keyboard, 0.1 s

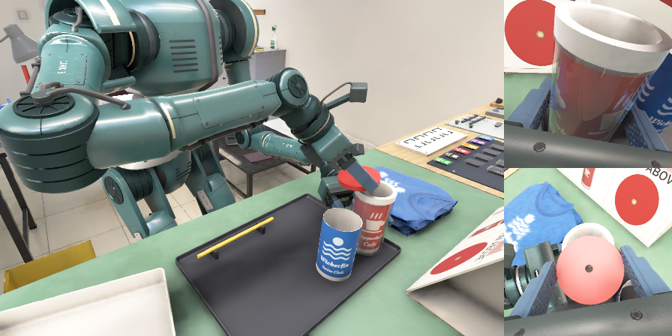R 196 256 461, 71 70 6, 8 0 -100, 72. L 237 373 461, 28 27 -92, -96 0 -29, 72. Base. Camera 435, 0 47 88, 100 0 0

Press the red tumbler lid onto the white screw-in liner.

R> x10 L> x4
